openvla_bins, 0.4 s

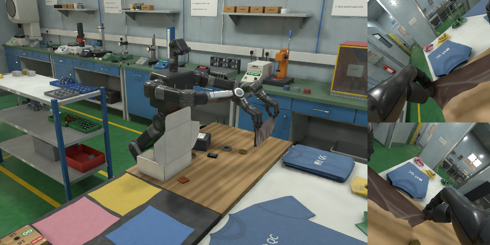R 436 23 1808, 16 96 24, 77 3 -64, 0, tips 11 43 125, 20 47 125, 3 55 126, -13 47 122, -28 49 109. L 570 -37 1963, 16 96 23, -77 -3 64, 0, tips 17 -46 121, 21 -58 126, 4 -53 124, -12 -51 121, -27 -53 109. Base. Camera 1659, 1 -93 -36

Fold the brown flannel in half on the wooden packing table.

132 136 127 125 129 126 0 128 128 128 128 128 128 128 128 128 128 128 128 128 128 128 131 135 127 127 130 126 0 128 128 128 128 128 128 128 128 128 128 128 128 128 128 128 128 128 128
